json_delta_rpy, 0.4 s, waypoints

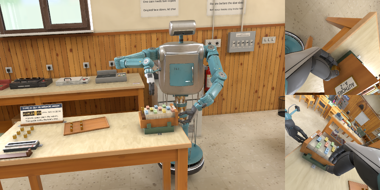R 473 -235 204, 1 2 -100, 100 5 1, 18, tips 15 30 124, 21 63 126, 4 63 125. L 580 -58 59, 18 -98 0, 5 1 100, 13, tips 15 -32 124, 24 -59 125, 7 -60 125. Base. Camera 1893 -160 631, -95 -10 -30, -9 100 -5

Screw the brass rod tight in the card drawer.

{"right": {"position": {"x": 0.4, "y": -0.1, "z": -0.1}, "thumb": {"thumb_x": 0.1, "thumb_y": 0.3, "thumb_z": 0.0}, "index": {"index_x": 0.0, "index_y": 0.1, "index_z": 0.0}, "middle": {"middle_x": 0.0, "middle_y": 0.1, "middle_z": 0.0}}, "left": {"position": {"x": 1.2, "y": 0.4, "z": -1.0}, "rotation": {"roll": 5.4, "pitch": -26.8, "yaw": -1.3}, "grip": 0.00, "thumb": {"thumb_x": 3.1, "thumb_y": -27.2, "thumb_z": -11.1}, "index": {"index_x": -2.8, "index_y": 13.0, "index_z": -4.9}, "middle": {"middle_x": -1.5, "middle_y": 14.0, "middle_z": -6.3}}}
